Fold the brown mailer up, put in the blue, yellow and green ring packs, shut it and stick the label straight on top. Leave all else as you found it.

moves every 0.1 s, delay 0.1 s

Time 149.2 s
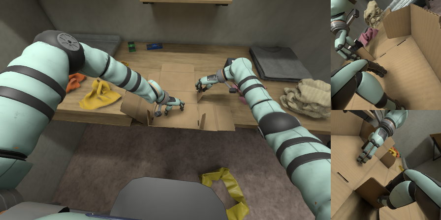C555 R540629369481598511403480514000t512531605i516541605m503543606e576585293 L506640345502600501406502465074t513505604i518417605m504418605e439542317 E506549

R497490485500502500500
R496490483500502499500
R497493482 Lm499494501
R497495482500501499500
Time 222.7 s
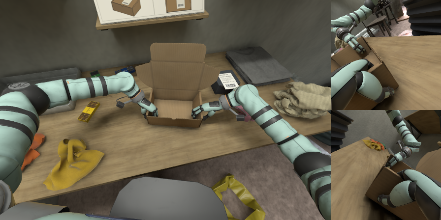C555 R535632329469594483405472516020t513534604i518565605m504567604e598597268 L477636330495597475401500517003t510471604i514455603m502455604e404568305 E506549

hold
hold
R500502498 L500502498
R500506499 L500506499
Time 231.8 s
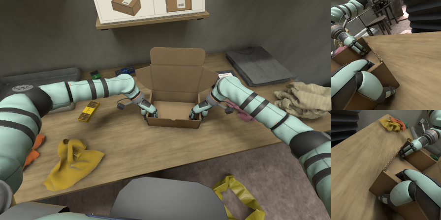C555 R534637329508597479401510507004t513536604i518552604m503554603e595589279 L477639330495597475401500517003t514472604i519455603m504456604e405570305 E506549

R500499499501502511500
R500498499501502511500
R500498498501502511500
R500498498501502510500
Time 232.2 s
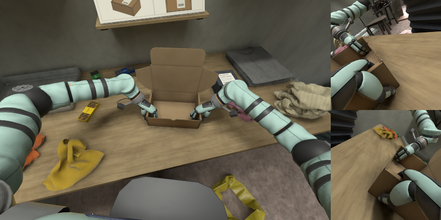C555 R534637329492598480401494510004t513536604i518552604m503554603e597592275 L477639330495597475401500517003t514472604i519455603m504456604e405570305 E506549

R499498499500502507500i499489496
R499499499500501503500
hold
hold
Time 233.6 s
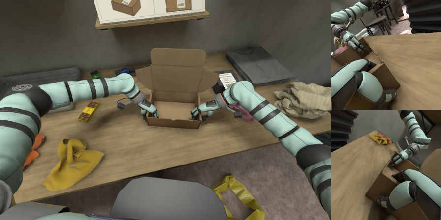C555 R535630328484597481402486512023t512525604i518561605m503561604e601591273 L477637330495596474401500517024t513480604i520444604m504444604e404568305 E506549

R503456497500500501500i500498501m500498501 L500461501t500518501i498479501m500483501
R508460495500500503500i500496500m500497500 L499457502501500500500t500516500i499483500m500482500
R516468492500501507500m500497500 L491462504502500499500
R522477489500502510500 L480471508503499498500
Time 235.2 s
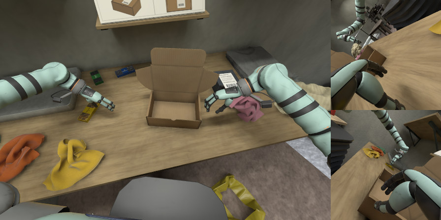C555 R542608325473595482404475513026t512520605i518559605m503559605e610584268 L422625340511599507404509527074t513504604i518418606m504417605e375558281 E506549

L450496507511498503500e491501484
L453494508511497503500e493504487
L471496505e498503495
Le501502501
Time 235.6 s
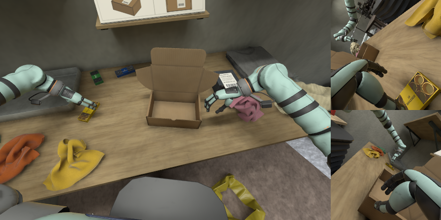C555 R542608325473595482404475513026t512520605i518559605m503559605e610584268 L400624343508597523404502527074t513504604i518418606m504417605e371557274 E506549

L501498500501500501500
hold
hold
hold
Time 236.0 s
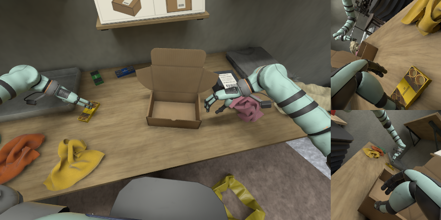C555 R542608325473595482404475513026t512520605i518559605m503559605e610584268 L398625344507596525404500526074t513504604i518418606m504417605e371558273 E506549

hold
R501499498 L501498498
R502499498 L502497498
hold
hold
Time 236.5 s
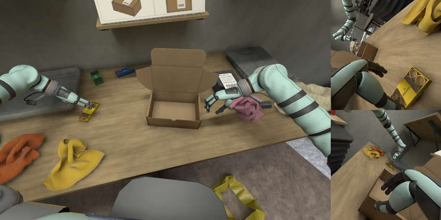C555 R543608324473595482404475513026t512520605i518559605m503559605e610584268 L398624344507596525403500526074t513504604i518418606m504417605e371557273 E506549

hold
L500507500t500495500i500504500m500505500
L500516502e505517505
L500518503i500504500m500505500e506521504
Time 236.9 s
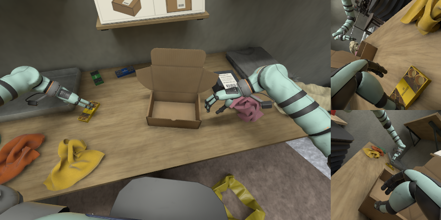C555 R543608324473595482404475513026t512520605i518559605m503559605e610584268 L398627344507596525404500526070t513502605i518420606m504419605e371558274 E506549

L500517502t500497500m500501500
L500514501t500488500i499507500m500504500
L500513499t500497500i500501500m500501500
L500512498t499501500
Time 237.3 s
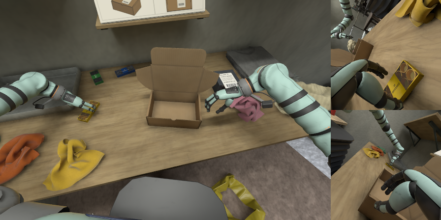C555 R543608324473595482404475513026t512520605i518559605m503559605e611584268 L398634345507597525404501526058t513495605i518425606m504423605e374565275 E506549

L501511499
L501506499
hold
hold
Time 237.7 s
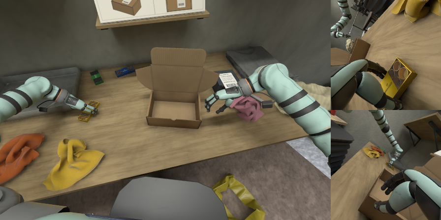C555 R543608324473595482404475513026t512520605i518559605m503559605e611584268 L398639345507596525403500526062t513498605i518423606m504423605e375569276 E506549

hold
Lt500496500i500504500m500506500
Lt500490500i500510500m500511500
Lt500489500i500511500m500512500
Lt500490500i500511500m500511500
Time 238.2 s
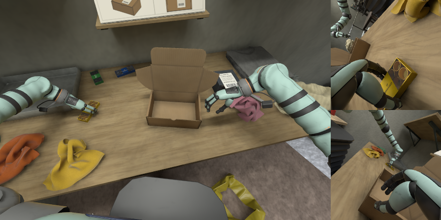C555 R543608324473595482404475513026t512520605i518559605m503559605e611584268 L398639345507596525403500526050t513493605i518429606m504430605e375568276 E506549

Lt500501500i500499500m499500500
Lt501490499i499505499m500502499
Lt501478496i499511498m500505498
Lt502470494i499517497m500509498
Lt502472494
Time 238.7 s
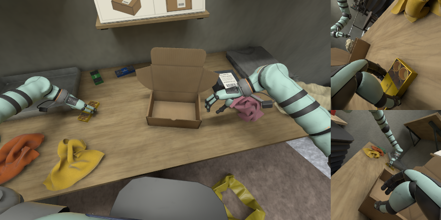C555 R543608324473595482404475513026t512520605i518559605m503559605e611584268 L398639345507596525403500526046t513490605i518432605m504432605e375568276 E506549

Lt502471493i500520496m500513497
hold
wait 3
L501489499
L502474499
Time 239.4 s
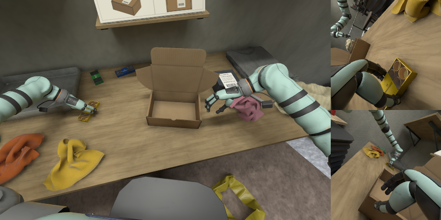C555 R543608324473595482404475513026t512520605i518559605m503559605e611584268 L398638345507597525403500526044t513489605i518433605m503433605e375568276 E506549

L510468499
L523471498500499500500
L536478498500498500500
L546484497500497500500
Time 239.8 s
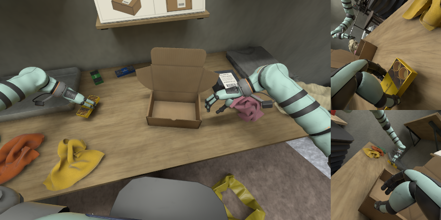C555 R543608324473595482404475513026t512520605i518559605m503559605e611584268 L405627345506596526403499525044t513489605i518433605m503433605e372562274 E506549

L551487496500497499500e502494505
L552487496500497499500
L553488494500497499500
L553489492
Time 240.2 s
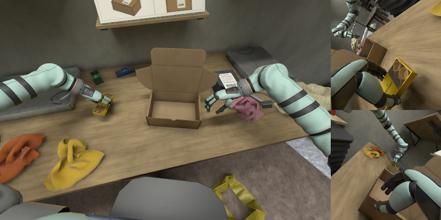C555 R543608324473595482404475513026t512520605i518559605m503559605e610584268 L427622344505597526402499520044t513489605i518433605m503433605e373559276 E506549

L552489490500499499500
L552489488
L552489487500499500500
L551490486t501470492
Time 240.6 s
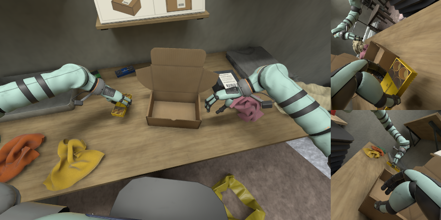C555 R543608324473595482404475513026t512520605i518559605m503559605e610584268 L450618340504597526402500518044t513489605i518433605m503433605e376560282 E506549

L551490486e519502523
L551490487500499499500e522502524
R500498499 L551491490
L550492495500499499500
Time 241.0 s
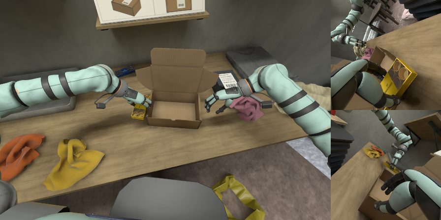C555 R543608324473595482404475513026t512520605i518559605m503559605e610584268 L472615335504597526401499517044t512489605i518433605m503433605e384561292 E506549

L550494500500498499500
L550495506500497500500
L549497511500496500500
L548499514500496499500
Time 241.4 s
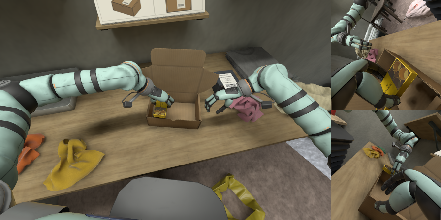C555 R543608324473595482404475513026t512520605i518559605m503559605e610584268 L495613336503597525401499513044t512489604i518433605m503433605e400564304 E506549

L542503514501497499500
L534510512501497500500
L524519509
L513528505501498499500
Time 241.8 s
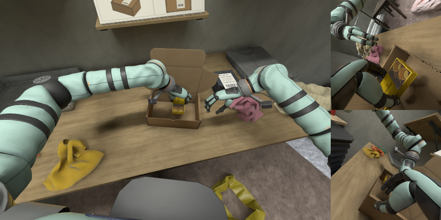C555 R542608324473595482404475513026t512520605i518559605m503559605e610584268 L512617342502597525400499509044t512489604i518433605m503433605e418567311 E506549

L505535502
L500538501
L498534500
L497525499
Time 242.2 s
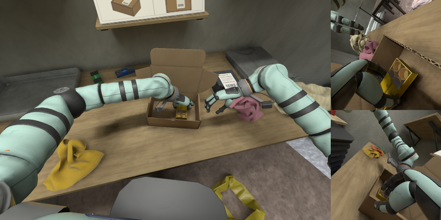C555 R542608324473595482404475513026t512520605i518559605m503559605e610584268 L515632344502597526400500508044t512489604i518433605m503433605e424576309 E506549

L497515499
hold
L499500499
hold
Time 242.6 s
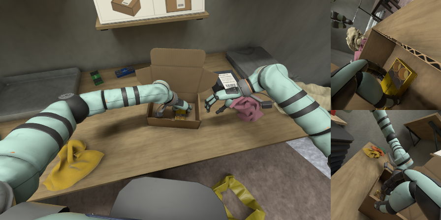C555 R542608324473595482404475513026t512520605i518559605m503559605e610584268 L515638344502597526400500508044t512489604i518433605m503433605e425581307 E506549

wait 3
L498498499
hold
L498499499
hold
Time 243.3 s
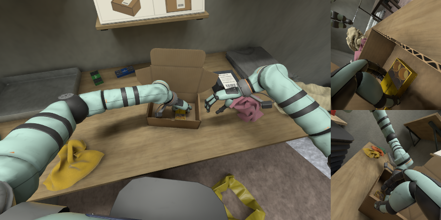C555 R542608324473594482404475513026t512520605i518559605m503559605e610584268 L514638344502597526400500507044t512489604i518433605m503433605e425581307 E506549

hold
L499498499
R499498499
Re500503502 Le500501503
hold
Re502505504 L500497499e499504505
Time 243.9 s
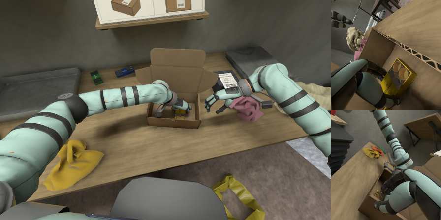C555 R542607324473595482404475513026t512520605i518559605m503559605e610584268 L514638344502597526400500507044t512489604i518433605m503433605e425580307 E506549

R500497499e503505504 Le498506506
Re504507505 Le497507506
R499497499e504507505 Le497507507
Re504508506 Le497508508
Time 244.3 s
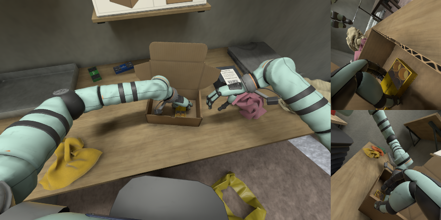C556 R542603322473595482404475513026t512520605i518559605m503559605e611581267 L514633341502597526400500507044t512490604i518433605m503433605e423578307 E506549

R499497499e505509507 Le496509509
Re505509508 Le497510510
Re506510508 L499497499e496510510
Re505511509 Le497510511
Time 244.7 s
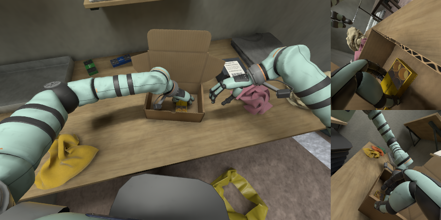C558 R542594318473595482404475513026t512520605i518559605m503559605e614577265 L513625337502596526400500507044t512490604i518433605m503433605e421574306 E506549

Re505511509 Le497511511
R499497498e505511509 Le498511511
Re505510509 Lt503470493i499519496e498511512
Re505510510 L500497499e498511512
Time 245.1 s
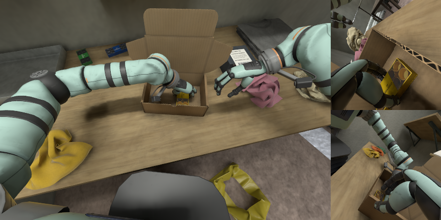C561 R541583312473595482404475513026t512520605i518559605m503559605e616571263 L513614331502596526400500507044t512490604i518433605m503433605e418568305 E506549

Re504511511 Le499512512
Re504511511 Le499512512
Re504512511 L499498499e499511512
Re504512511 Le499511512
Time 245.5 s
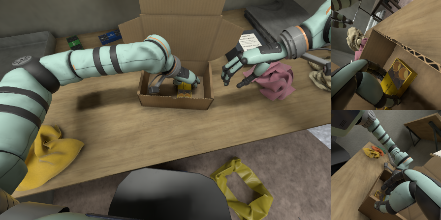C564 R540572305473595482404475513026t512520605i518559605m503559605e618563261 L512602325502596526400500507044t512490605i518433605m503433605e416561304 E506549

Re503511511 Le500511513
Re503512512 Le500511513
R499499499e503512512 Le501512513
Re502513512 Le501512513
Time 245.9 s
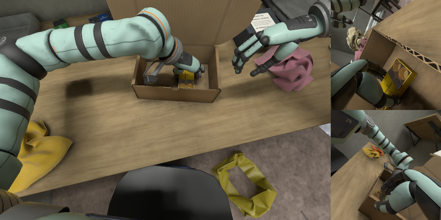C567 R540559299473595482404475513026t512520605i518559605m503559605e619555258 L511589318502596526400500507044t512490605i518433605m503433605e415553302 E506549

Re502513513 L500499499e502512513
Re502513513 Le502512513
R499499499e501512512 L499499499e502511511
Re500510510 Le502509509
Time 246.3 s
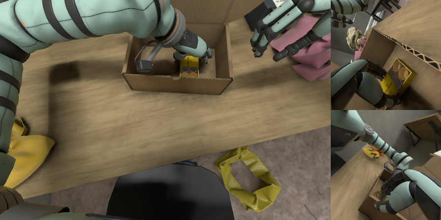C571 R539545291473595482404475513026t512520605i518559605m503559605e620546256 L510575310502596526400500506044t512490605i518433605m503433605e415544300 E506549

Re500509508 Le502508507
R499500498e499509507 L500499498e502508506
Re499507506 Le501506504
L499500499
